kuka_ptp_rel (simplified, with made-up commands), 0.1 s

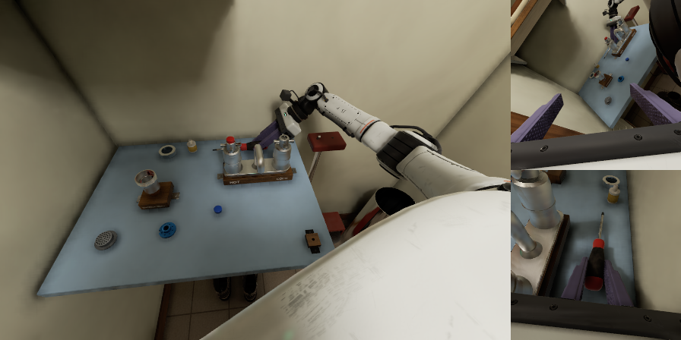R joints 50 45 -39 54 -79 75 -75, 609 -317 29, 29 66 -69, 91 -41 0, 30. L joints -10 39 100 141 -43 110 -43, 205 315 331, 70 -60 -38, -68 -42 -60, 128. Torso joints 350. Base. Head -30 48. Camera 139 -39 498, 58 -33 -74, -50 -87 0

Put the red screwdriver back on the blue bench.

R: PTP_REL {A1 -0.23, A2 -0.16, A3 -0.01, A4 -0.37, A5 0.04, A6 -0.19, A7 -0.45}
R: GRIP(25.2)
